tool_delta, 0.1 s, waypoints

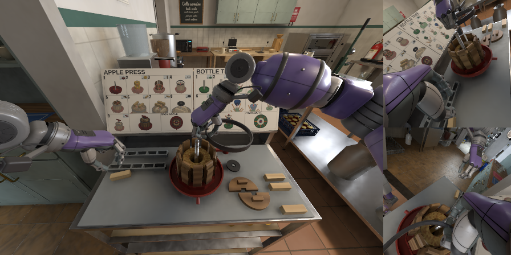R 49 290 314, 13 99 3, -97 13 -21, 0, tips 17 37 106, 19 53 107, 6 45 63, -10 42 56. L -239 320 235, 0 100 0, -68 0 -73, 22, tips 15 -28 125, 24 -65 125, 7 -66 125, -10 -40 66. Base. Head -12 38. Camera 517, 0 61 79, 100 0 0

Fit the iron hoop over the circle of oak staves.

R486564476499501508500t502514491i503487491m500500500r500500500 L501499499500500500501t500500499i500500500m500500500r500500500 B500500500 E504503
